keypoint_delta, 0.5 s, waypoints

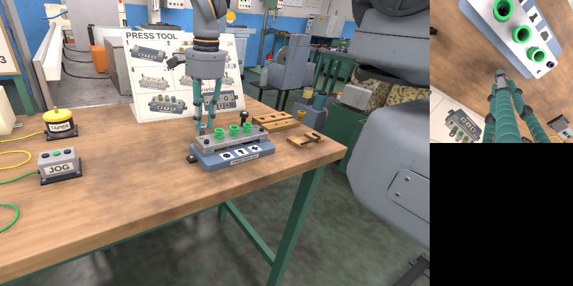R -17 279 593, 0 100 0, 47 0 -88, 28. Camera 335, 3 50 87, 100 -7 0

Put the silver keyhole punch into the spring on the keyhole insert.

R527450483488501478512501525
